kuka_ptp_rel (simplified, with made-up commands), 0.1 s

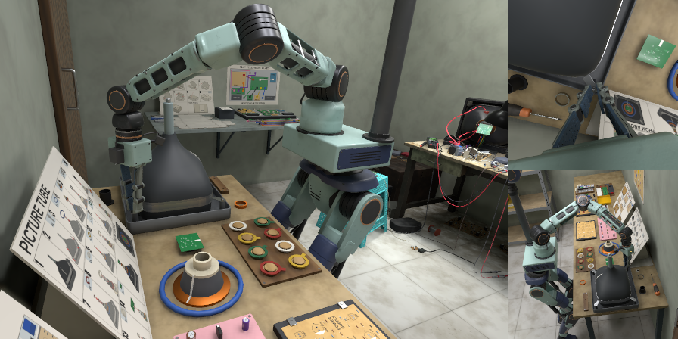R joints -30 70 -57 86 65 61 105, 589 -47 75, 0 1 -100, -52 86 1, 17. Torso joints 362. Base. Camera 674 794 480, -44 -83 -34, -89 45 6

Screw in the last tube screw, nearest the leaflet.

GRIP(17.0)
